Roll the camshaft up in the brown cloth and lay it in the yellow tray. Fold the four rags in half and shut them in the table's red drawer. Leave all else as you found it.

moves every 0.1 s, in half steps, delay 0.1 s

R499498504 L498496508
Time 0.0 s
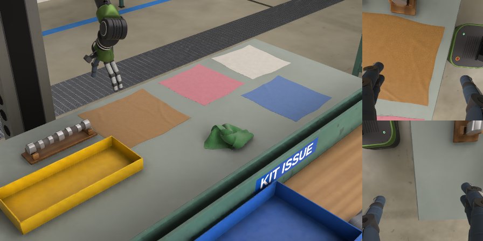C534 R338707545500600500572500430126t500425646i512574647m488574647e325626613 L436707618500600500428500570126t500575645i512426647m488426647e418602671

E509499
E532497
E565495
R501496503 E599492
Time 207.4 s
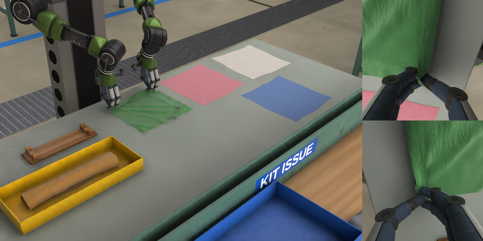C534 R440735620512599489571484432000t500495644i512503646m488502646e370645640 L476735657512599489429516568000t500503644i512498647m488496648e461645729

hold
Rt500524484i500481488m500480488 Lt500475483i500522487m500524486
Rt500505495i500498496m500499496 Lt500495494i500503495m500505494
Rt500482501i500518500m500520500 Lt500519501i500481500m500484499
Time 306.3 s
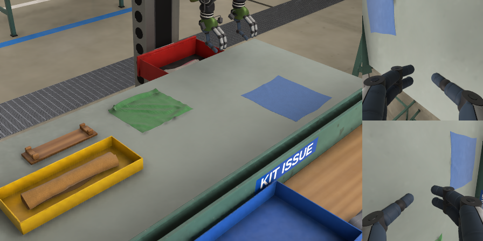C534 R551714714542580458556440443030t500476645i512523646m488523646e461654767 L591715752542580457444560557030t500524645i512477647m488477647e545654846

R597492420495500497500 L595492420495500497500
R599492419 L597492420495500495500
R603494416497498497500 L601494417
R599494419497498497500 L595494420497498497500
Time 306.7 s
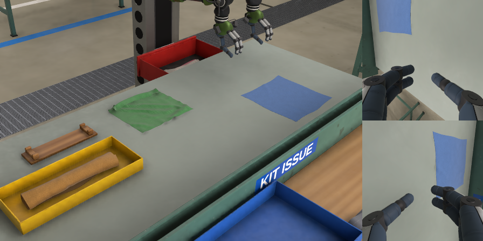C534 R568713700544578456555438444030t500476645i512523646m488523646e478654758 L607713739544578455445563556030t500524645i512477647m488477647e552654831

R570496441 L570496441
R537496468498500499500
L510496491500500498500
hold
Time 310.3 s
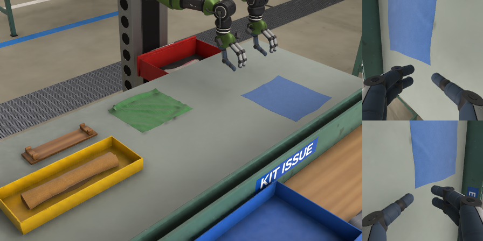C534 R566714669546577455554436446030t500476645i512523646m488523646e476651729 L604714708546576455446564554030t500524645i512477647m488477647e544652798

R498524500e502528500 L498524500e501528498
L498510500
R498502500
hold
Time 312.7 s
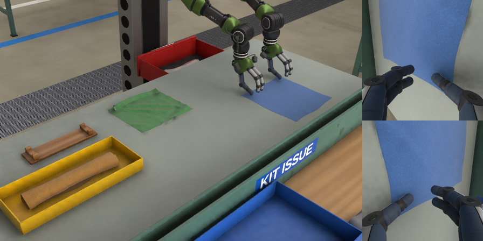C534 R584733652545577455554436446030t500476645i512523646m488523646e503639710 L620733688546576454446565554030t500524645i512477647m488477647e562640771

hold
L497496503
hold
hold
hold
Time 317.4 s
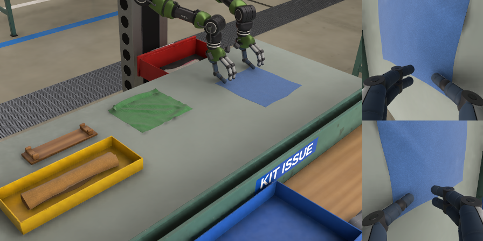C534 R556733679546576454554435446030t500476646i512523646m488523646e467659735 L593734716546576454446565554030t500524645i512477647m488477647e539659806

R442506556 L444504557
R443506553t500490501 L446504555
R447506550 L447504552
R451506549 L451504549
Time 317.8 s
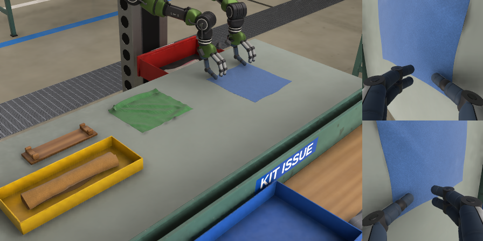C534 R547733688546576455554436446030t500476646i512523646m488523646e456660741 L584734724546576454446565554030t500524645i512477647m488477647e533660817

R454504547 L456504548t500508502
R457506542 L459504543
R460506537 L464504538
R467506531 L469504533
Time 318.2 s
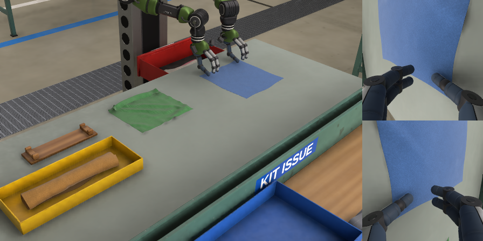C534 R540733696546576455554436446031t500475645i512523646m488523646e447660745 L577733732546576454446565554030t500524646i512477647m488477647e529660826

R471504526 L474504527
R478504520 L479504522
R483504515 L486504518t500507501
R488506511t500492502 L491504513
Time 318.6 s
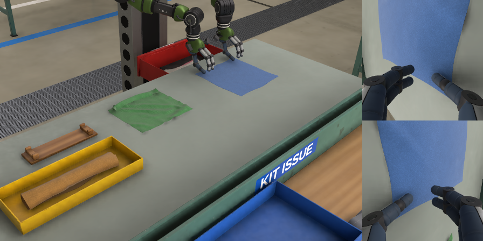C534 R536733700546577455554436446031t500475645i512523646m488523646e442660747 L572733736546576454446565554030t500524646i512477647m488477647e528660831

hold
hold
Rt500492502
hold
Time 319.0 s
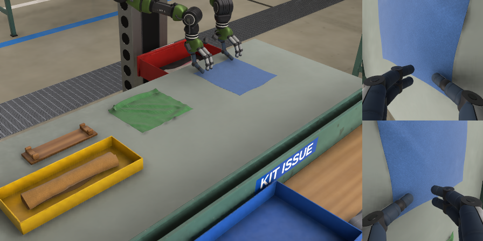C534 R535733701546577455554436446030t500476646i512523646m488523646e441659747 L571733737546576454446565554030t500524646i512477647m488477647e527659832

hold
R495494495503500503500t500490501i500502500m500502500 L505492505503500503500t500509501i500498500m500499500
R495484487506500507500 L512482505506500507500
R495478481508502508500 L517476502508500508500
R500478477509502510500 L520478497509500510500
R507482478511502512500t500504500 L520484489514502513500t500496500
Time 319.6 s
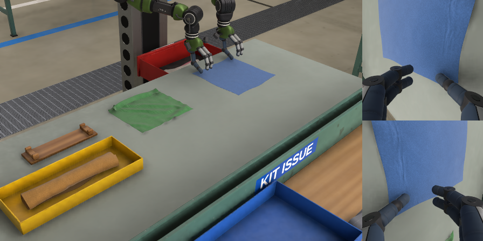C534 R534732700544578456555438444038t500469646i512524647m488524647e442660747 L572732738544578456445562555038t500531646i512476647m488476647e527660831

R513490476516502516500t500507499 L522492482518502516500t500493499
R520496474519502520500t500507499 L524496473521502519500
R526498471522502521500 L529498468522502521500
R529500468522502521500 L532498463522502521500
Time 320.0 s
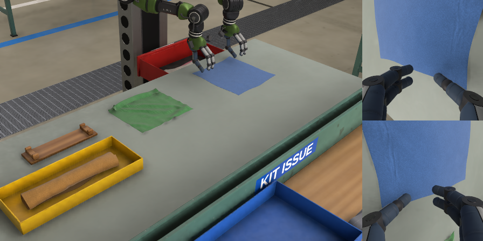C534 R535730696536586463560448439035t500472646i512525647m488525647e450660744 L576730736536586463440551561035t500527646i512475647m488476647e530660823

R531500466522502521500 L536498462522502521500
R531500466522502521500t500501500 L533498461522502521500
R531498466522502521500 L534498463522502521500
R530498470522502521500 L530500464522502521500
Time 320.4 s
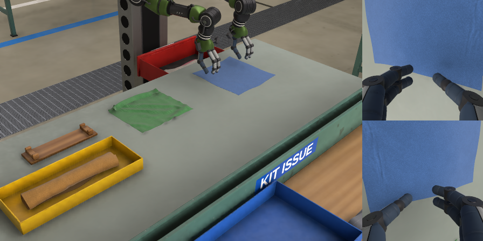C534 R540730690525593474564464432034t500474646i512525647m488525647e464659736 L582730730524593474436536568034t500526646i512475647m488476647e538659807

R526500473521502519500 L529500468521502519500
R523504476519502520500 L524504471521502517500
R517508479519502518500 L521508476518502516500
R516514482516502516500 L517516479518502516500
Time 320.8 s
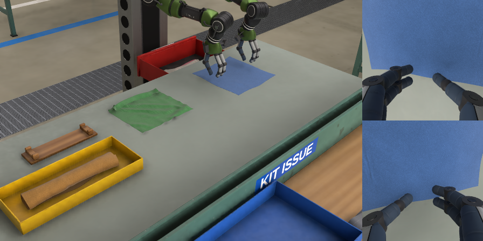C534 R545731686513598486567480428033t500474646i512525647m488525647e477655727 L586731724513598486433519572033t500526646i512475647m488476647e548655792

R513520484516502515500 L516520482516502515500
R513526486516502515500 L515526484516502515500
R509528487516502513500 L512526489514502515500
R506520492511500510500 L507518494511500510500
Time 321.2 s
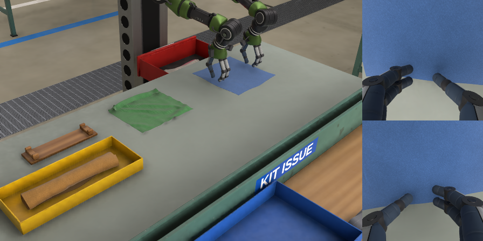C534 R547734683504600495567494426033t500474646i512525647m488525647e489650719 L589734721504600496433506574033t500526646i512475647m488476647e556648780

hold
R498500500502500501500 L499500502502500501500
L497498503m500499500
hold
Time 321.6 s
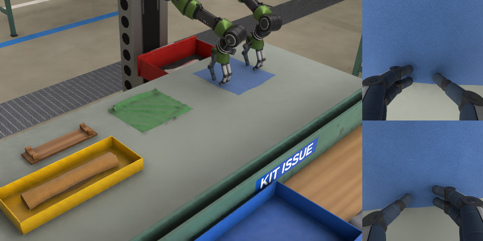C534 R548737682500600500567500426033t500475646i512525646m488525646e495645714 L590737720500600500433500574033t500526646i512475647m488476647e561642772

hold
hold
R499500502
hold
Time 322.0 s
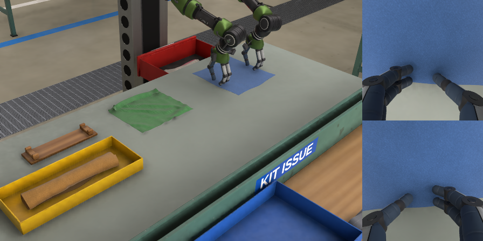C534 R548737682500600500567500426033t500475646i512525646m488525646e495645714 L590737720500600500433499574034t500526646i512475647m488476647e561641772

L499500502
Rm500500501
Rt500499500
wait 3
R499502502 L498502500
Rt500501500 Lm500499500
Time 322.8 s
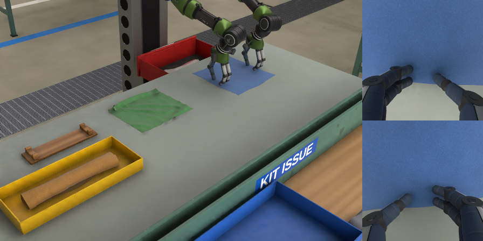C534 R548737682500600500567500426033t500474646i512525646m488524647e495645714 L590737720500600500433499574033t500526646i512476647m488476647e561641772

hold
L499502502
hold
Rm500501500
R499504502 Lm500498501
hold
Li500499501
